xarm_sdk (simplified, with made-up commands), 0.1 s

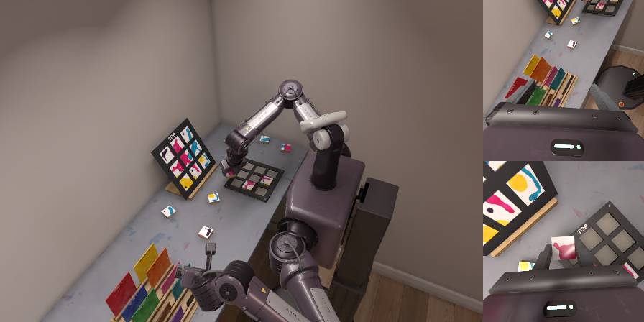R 505 -218 83, 35 -26 -90, -60 -80 0, 45. L 284 352 286, 50 -47 -73, -86 -40 -32, 110. Base. Camera -65 734 1180, 34 -65 -68, -89 -45 -3
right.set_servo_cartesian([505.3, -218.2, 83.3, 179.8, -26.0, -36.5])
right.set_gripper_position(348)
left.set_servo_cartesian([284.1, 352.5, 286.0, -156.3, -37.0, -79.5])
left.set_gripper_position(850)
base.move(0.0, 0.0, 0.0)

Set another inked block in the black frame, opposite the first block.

right.set_servo_cartesian([498.0, -237.9, 82.7, 179.8, -26.0, -50.9])
right.set_gripper_position(272)
left.set_servo_cartesian([284.3, 352.4, 286.1, -156.2, -37.0, -79.6])
base.move(-0.1, -0.1, 0.0)
